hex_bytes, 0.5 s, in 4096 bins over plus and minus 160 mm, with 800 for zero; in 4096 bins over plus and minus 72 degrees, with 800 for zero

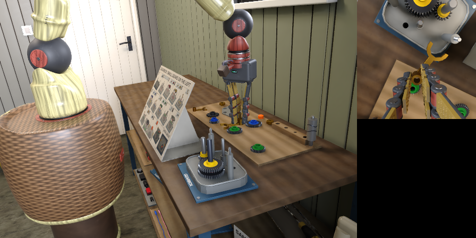R 163 329 822, 1 100 1, -76 0 65, 15. Base. Camera 494, -4 36 93, 100 10 0

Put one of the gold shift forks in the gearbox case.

A6E85A73A7F87FE5D0F0D800800800
